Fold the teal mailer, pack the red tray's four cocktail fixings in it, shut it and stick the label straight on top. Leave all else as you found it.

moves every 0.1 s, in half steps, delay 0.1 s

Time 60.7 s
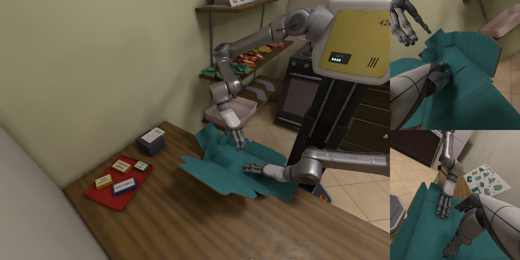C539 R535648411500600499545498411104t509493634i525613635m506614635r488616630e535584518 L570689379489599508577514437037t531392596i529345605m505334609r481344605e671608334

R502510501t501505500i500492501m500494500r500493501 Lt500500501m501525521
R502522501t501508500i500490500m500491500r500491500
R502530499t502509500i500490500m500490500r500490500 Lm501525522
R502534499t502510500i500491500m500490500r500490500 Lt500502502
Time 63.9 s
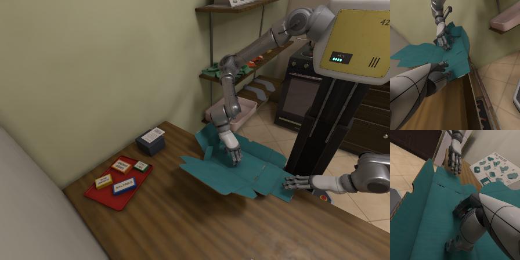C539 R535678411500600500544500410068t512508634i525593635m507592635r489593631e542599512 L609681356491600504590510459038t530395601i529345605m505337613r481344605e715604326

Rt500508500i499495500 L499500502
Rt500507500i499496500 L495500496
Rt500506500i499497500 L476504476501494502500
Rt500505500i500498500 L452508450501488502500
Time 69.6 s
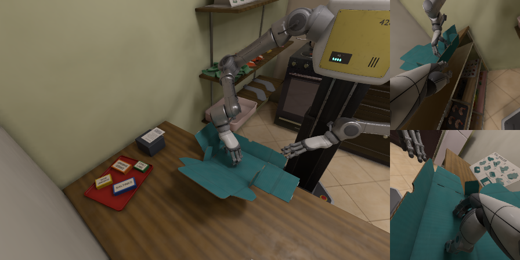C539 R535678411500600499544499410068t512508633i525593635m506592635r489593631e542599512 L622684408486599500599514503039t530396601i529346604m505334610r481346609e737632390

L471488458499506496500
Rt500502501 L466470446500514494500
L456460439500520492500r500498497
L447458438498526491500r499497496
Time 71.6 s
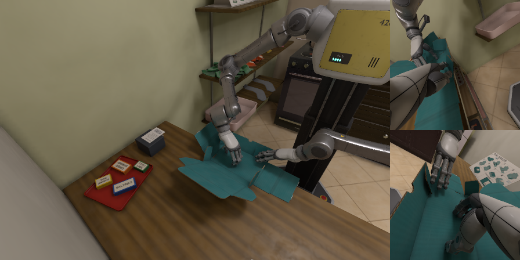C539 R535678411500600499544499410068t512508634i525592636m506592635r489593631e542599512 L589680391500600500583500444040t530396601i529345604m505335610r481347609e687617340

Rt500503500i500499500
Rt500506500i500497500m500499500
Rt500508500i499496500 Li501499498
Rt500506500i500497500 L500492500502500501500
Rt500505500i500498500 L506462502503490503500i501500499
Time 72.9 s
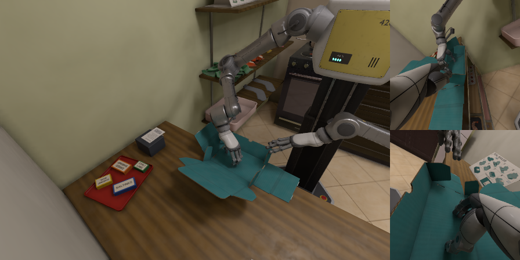C539 R535678411500600499544499410068t512507634i525592635m506592635r489593631e542599512 L603659391490599502597510479040t530396601i529345604m505335610r481347609e715626352

Rt500503500 L590522500500460506500
L576542512500466508500
L560564524499472510500
Rt500502501 L544584536499476510500
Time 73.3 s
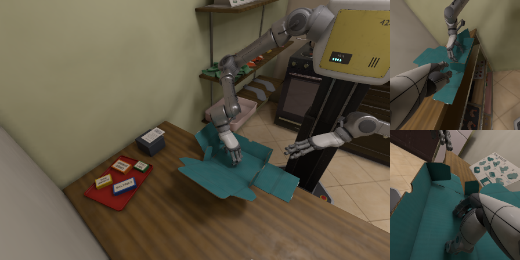C539 R535678411500600499544499410069t512507633i525592635m506592635r489593631e542599512 L620665392484599500599516504040t530396601i529345604m505335610r481347609e738628374

L533594543497480512500
L523594540497486510500e537500615
L516588530497492510500
Rt500503500 L505588512498496508500
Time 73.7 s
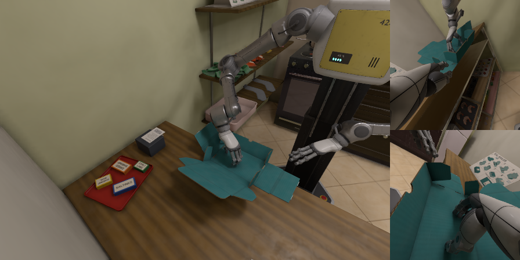C539 R535678411500600499544500410068t512508634i525593635m506592635r489593631e542599512 L626683400477597496596524516040t530396601i529345604m505335610r481347609e747628397

Rt500504500i500498500 L499590502500498508500
Rm500500501 L496578499500500506500
L498558499499500504500
Rt500503500 L494530492
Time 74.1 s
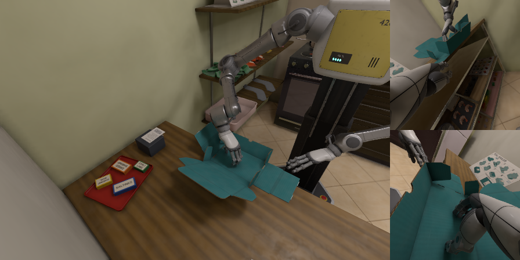C539 R535678411500600499544499410069t512508633i525593635m506592635r489593631e542599512 L626699401472596495594529517040t530396601i529345604m505335610r481347609e743629411

Ri500499500 L488510486
L477500472
L470498462
Rt500502501 L466498459
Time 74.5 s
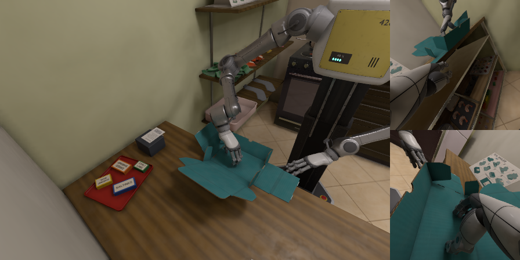C539 R535678411500600499544499410069t512507633i525593635m506592635r489593631e542599512 L623702397471596494594529517040t530396601i529345604m505335610r481347609e740631406

L469498464
L480500477
L492500491
hold
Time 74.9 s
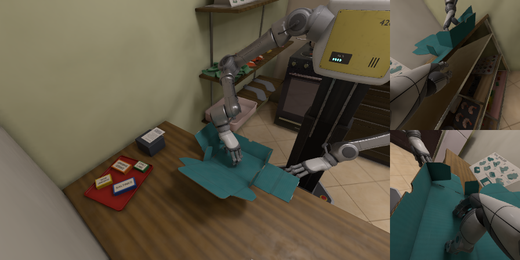C539 R535678411500600499544499410068t511507634i525592635m506591635r489593631e542599512 L618702391472596495594529517040t530396601i529345604m505335610r481347609e737632400

hold
L497472491500502500500e509496461
L493442481e512490424
L487420475501506498500m500500501e506486395
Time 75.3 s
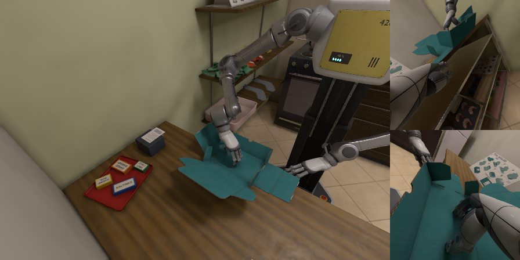C539 R535678411500600499544499410068t512508634i525592635m506592635r489593631e542599512 L617698390471596494594529516039t530396601i529345604m505335610r481347609e738632393

L480414475502508494500m499500501e492486387
L468412480502510492500m499499499e470488385
L455414489502512492500
L444420500502512492500
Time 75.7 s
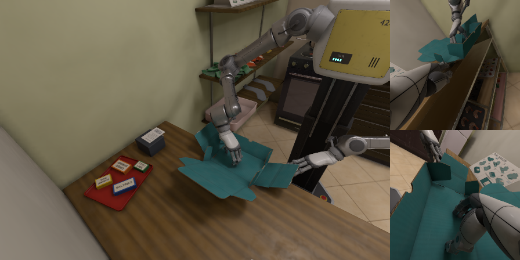C539 R535678411500600499544499410068t511507634i525592635m506591635r489593631e542599512 L613681385475597497596525511038t530396601i529347607m505335611r481347609e733629371

L438430511500512492500i500497497
L432442526500510492500i500497496
L430456538500510494500
L433468543501508496500i501498497
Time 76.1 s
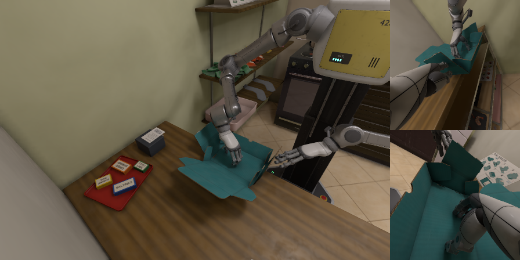C539 R535678411500600499544499410068t511507634i525592635m506591635r489593631e542599512 L601668388480598499598520504039t530396601i528346605m505335610r481346609e715630362

L442480539501506496500i502498498e425508501
L465488525i502499499
Li502499499
L499500502i502499499
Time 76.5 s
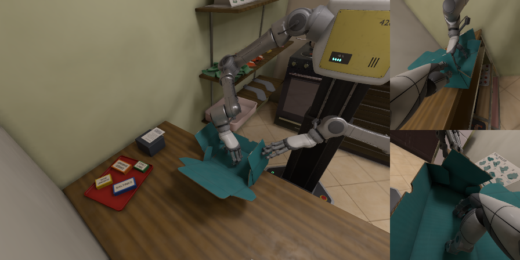C539 R535678411500600499544499410068t511507634i525592635m506591635r489593631e542599512 L591664395482598500598518501040t530396601i528344604m505335610r481346609e705632363

Li503499500
Le495496490
Le481480453
L498500501i502499499e463460414
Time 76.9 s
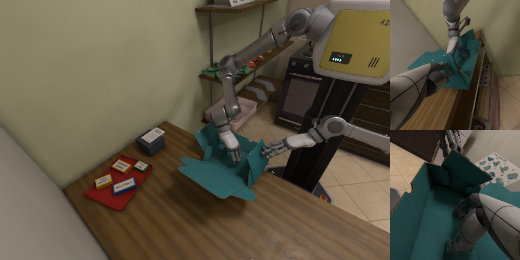C539 R535678411500600499544499410068t512507634i525592635m506591635r489593631e542599512 L592664395482598500598518501040t530396601i529343603m505335610r481346609e704630359

Le451446398
Le442438401
Li501501500e436432408
Li501501501e430426414
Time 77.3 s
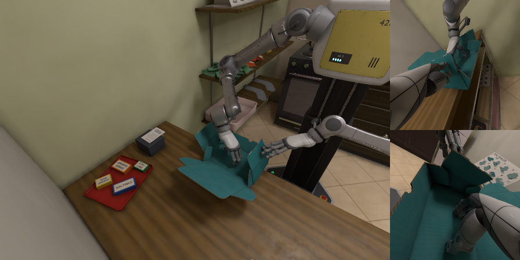C539 R535678411500600499544499410068t511507634i525592635m506591635r489593631e542599512 L591664395482598500598518501041t530396601i530343602m505335610r481346609e694618340

Li501500500e424422425
Li501503502e419420434
Li500503503e414416445
Le409414454
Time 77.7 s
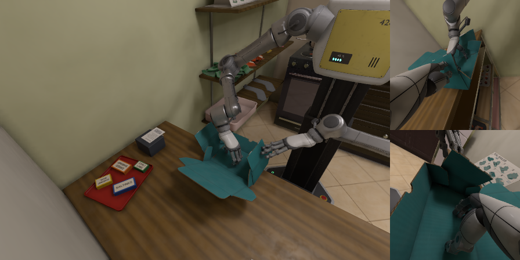C539 R535678411500600499544499410068t511507634i525592635m506591635r489593631e542599512 L591664395481598500598519501040t530396601i530344603m505335610r481346609e678603326

Li500501501e404410465
Li500502502e402410477
Le401410489
L498488501499494496500e418430501
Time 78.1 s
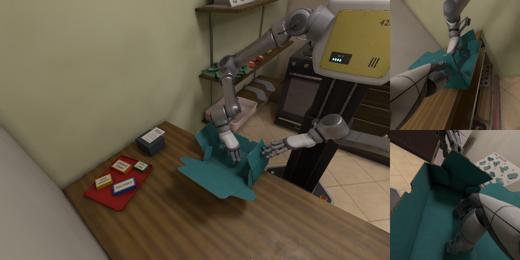C539 R535678411500600499544499410068t511507634i525592635m506591635r489593631e542599512 L591664395481598500598519501039t530396601i529346605m505335610r481346609e660586321

L493470502499482496500e448462505
L491454503501470496500e470486510
L491442502501464496500i500499500e477498514
L489440501500462494500e476504518
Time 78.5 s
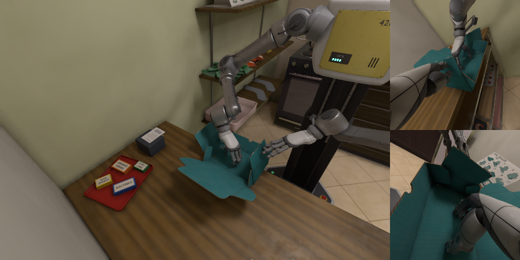C539 R535678411500600499544499410068t512507634i525592635m506591635r489593631e542599512 L590658394483599498597517516038t530396601i529347606m504335610r481346609e652580323

L487440502500460494500e473508521
L476450503499460496500i500499499e469514528
L464466502501460496500t500499499e460510536
L448484501502460494500t500499500i500499499e452508542
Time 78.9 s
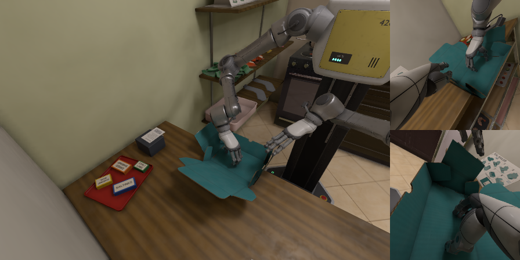C539 R535678411500600499544499410068t512507634i525592635m506591635r489593631e542599512 L587647394487599495589514543039t530396601i529346606m504335610r481346609e646582328

L435496501502460494500e452514548
L427504501503460497500e457522554
L425506499503460497500t500498498
L432506498503464497500t500500501i500500499
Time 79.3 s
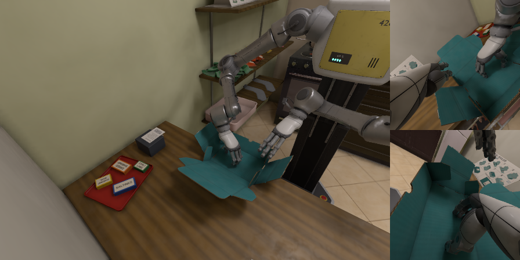C539 R535678411500600499544499410068t512507634i525592635m506592635r489593631e542599512 L574647393492600494574510566039t531395600i529345605m504335610r481346609e637586338

L440506499503468497500
L458504500501478498500
L479502500500488500500
hold
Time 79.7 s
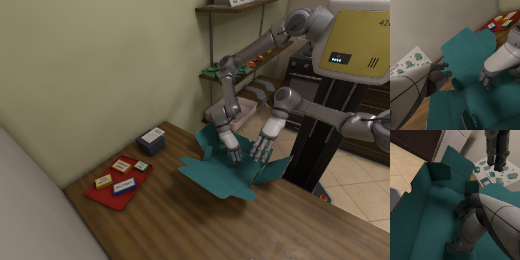C539 R535678411500600499544499410068t512508634i525592635m506592635r489593631e542599512 L563648393496600494560507580039t530395601i529345604m504335610r481346609e632588346

Li500500501
hold
hold
Lr500499498
